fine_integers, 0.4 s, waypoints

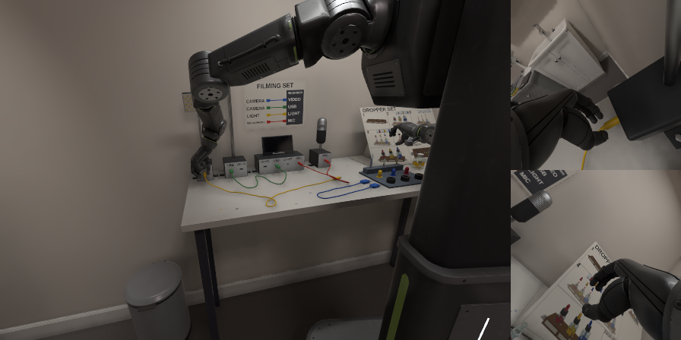R 462 -213 966, 72 -5 -69, 69 11 71, 30, tips 12 18 104, 20 61 105, 5 61 105, -8 33 56, -18 33 50. L 398 596 870, 7 -16 -99, 38 -91 17, 19, tips 13 -23 104, 20 -54 105, 5 -56 105, -8 -33 54, -17 -32 48. Base. Camera -418 395 1164, 94 -1 -33, -2 -100 -4
46161,-21290,96574,16389,17985,6491,3023,1240,1790,10428,2035,6074,10526,543,6071,10491,-795,3350,5580,-1784,3257,5019,39772,59598,86956,29131,5850,516,1935,1257,-2286,10411,1989,-5408,10518,527,-5554,10541,-790,-3316,5366,-1723,-3217,4806,0,0,0

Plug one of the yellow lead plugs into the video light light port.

46237,-21271,96538,16369,18069,6509,3019,1230,1786,10427,2034,6067,10526,541,6064,10491,-795,3350,5489,-1770,3258,5024,39072,59293,85908,29036,5811,560,2079,1259,-2256,10413,2007,-5619,10577,524,-5581,10543,-788,-3373,5505,-1740,-3215,4956,6,17,0
